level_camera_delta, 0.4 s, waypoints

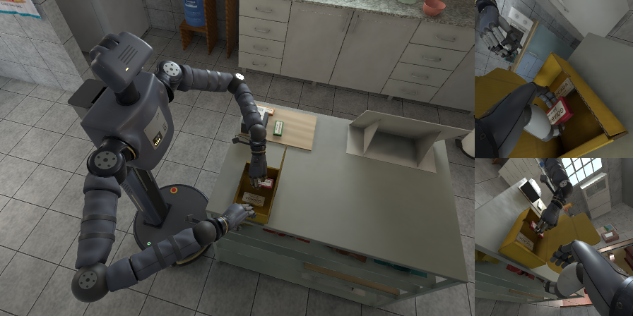R 26 968 385, 43 90 3, 46 -24 86, 39, tips 15 20 124, 21 74 125, 4 74 125, -13 75 121, -27 77 109. L 103 1066 608, 30 95 -9, 28 0 96, 41, tips 15 -18 124, 24 -75 125, 6 -73 126, -10 -43 56, -22 -42 51. Base. Camera 2002, 1 83 56, 100 -1 0

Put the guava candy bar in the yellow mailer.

R500500500500500500501t500501500i500500500m500500500r500499500l500500500 L499537498500500500485t499490498i500500500m500510497r500501500l500500500 B500500500
